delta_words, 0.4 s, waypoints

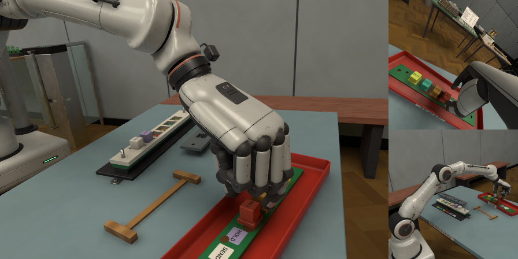R 64 263 372, 0 100 -1, 79 -1 -61, 22, tips 21 36 177, 22 97 178, 9 61 105, -14 57 94, -30 55 85. Base. Camera 1182, -3 37 93, 100 9 0

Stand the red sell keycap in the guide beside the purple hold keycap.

R right 3 down 7 near 1 tipaway 0 close 1t500500500i500499500m500500500r500500500l501500499 B500500500
